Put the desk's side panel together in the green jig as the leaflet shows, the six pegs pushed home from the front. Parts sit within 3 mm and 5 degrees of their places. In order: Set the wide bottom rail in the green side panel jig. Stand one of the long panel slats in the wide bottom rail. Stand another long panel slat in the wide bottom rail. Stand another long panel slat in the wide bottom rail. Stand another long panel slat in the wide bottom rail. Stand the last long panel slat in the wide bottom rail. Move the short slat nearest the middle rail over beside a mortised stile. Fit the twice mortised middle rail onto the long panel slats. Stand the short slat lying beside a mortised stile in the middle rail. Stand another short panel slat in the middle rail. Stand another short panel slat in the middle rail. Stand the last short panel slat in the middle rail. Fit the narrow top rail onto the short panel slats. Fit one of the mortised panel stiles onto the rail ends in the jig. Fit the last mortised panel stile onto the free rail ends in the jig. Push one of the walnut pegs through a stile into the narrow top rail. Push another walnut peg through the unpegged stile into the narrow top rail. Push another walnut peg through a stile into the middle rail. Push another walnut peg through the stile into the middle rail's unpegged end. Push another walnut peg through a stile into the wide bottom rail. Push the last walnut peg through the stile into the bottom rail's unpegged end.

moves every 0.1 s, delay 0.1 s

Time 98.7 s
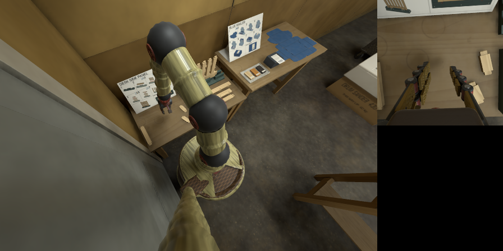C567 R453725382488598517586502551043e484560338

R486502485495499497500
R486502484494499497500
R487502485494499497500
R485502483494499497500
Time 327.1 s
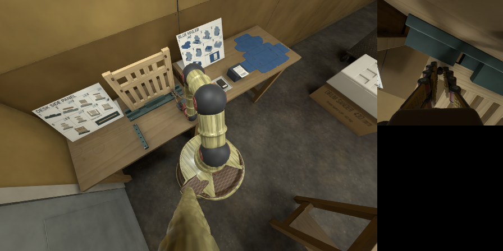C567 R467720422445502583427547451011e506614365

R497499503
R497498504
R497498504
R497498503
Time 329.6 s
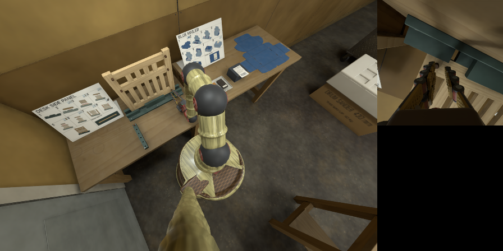C567 R467720415444507583429547448022e505612363

R455495460485492480500
R448494459485490477500
R449495458485489476500
R450494458485489475500
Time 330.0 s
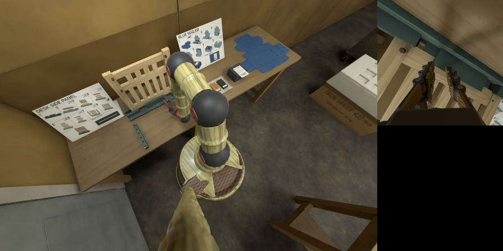C567 R450718399442539572449552431024e492591352

R450494458484489476500
R450494458482489478500
R451494458480490479500
R451493458478491480500
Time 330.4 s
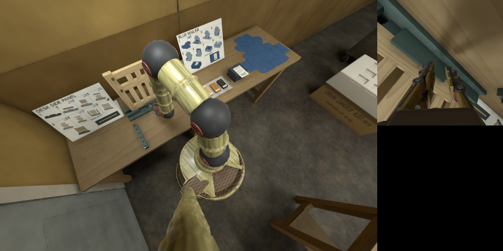C567 R432717384450567554474549416024e480568334

R451492458478491480500
R451492459479492480500
R452493460480493479500
R454493462482494479500
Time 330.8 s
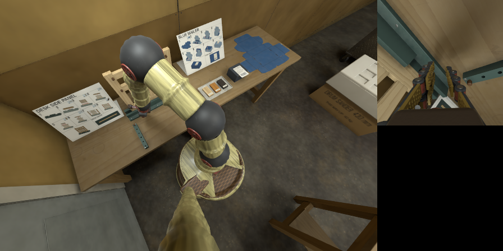C567 R410715365471593522498522403024e471558322

R458494464486495480500
R468499471489498484500
R477505480492500488500
R488510489495501494500
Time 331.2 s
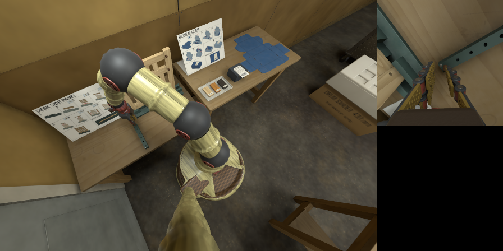C567 R395715352497600504506504400024e459563318

R495509496
R501505499499500500500
R501500500
hold
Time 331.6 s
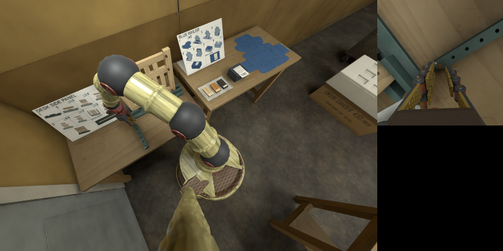C567 R393718350500600501505501400024e453568318

hold
hold
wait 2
R503498501
hold
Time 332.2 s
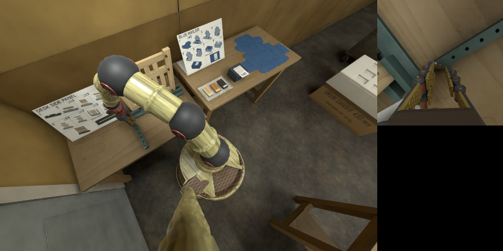C567 R393718350500600500505500400024e453568319

hold
R501498500
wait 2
R502505499
R501514498
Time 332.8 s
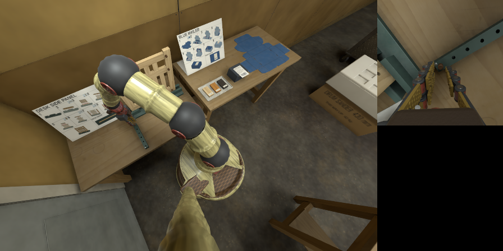C567 R393718350500600500505500400024e453568319

R501518498
R500515499500500501500
R501508500
R502502500
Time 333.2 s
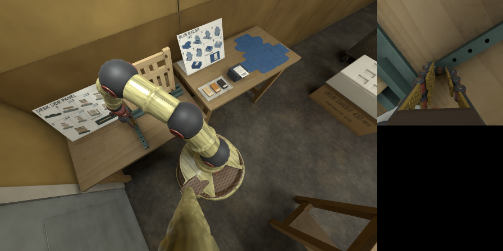C567 R393725350500600500505500400024e451572320

hold
R501498500500500500476
hold
hold
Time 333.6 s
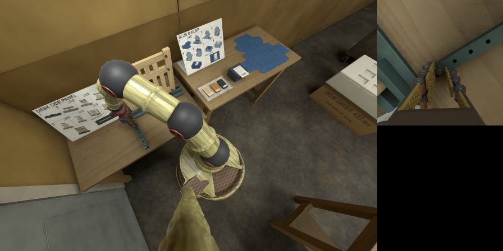C567 R393726350500600500506500400024e450573320

hold
hold
hold
hold
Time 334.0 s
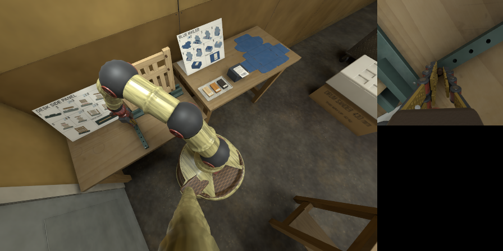C567 R393726350500600500506500400012e450573320

hold
hold
hold
R501489500
R502478500500501501500
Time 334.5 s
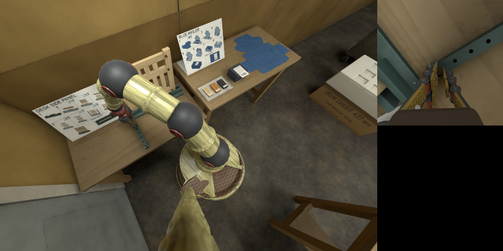C567 R393726350500600500505500400011e450573320

R503468501502503505500
R505469502504506509500
R507481504508511517500
R508496506511513524500
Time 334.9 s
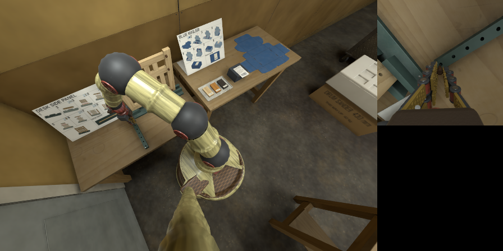C567 R394716350493600503501503400011e457564317

R509504506512510526500
R508502506512505524500
R507502505513503523500
R508504506515507526500
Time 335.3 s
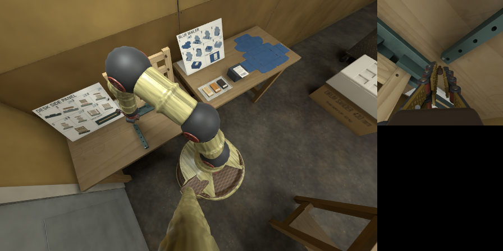C567 R396715353466592519485515402011e464560315

R510505507516512528500
R512504507518517526500
R512504508521520523500
R512504508524521521500
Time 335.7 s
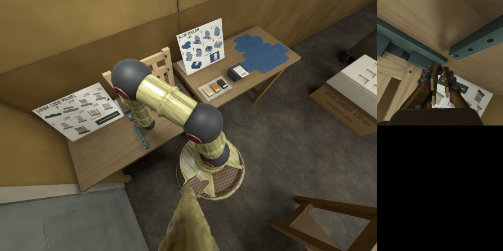C567 R399717356439565546462527411011e461570314

R513504508527519518500
R512504509529515514500
R509503511529510511500
R502503517524506510500
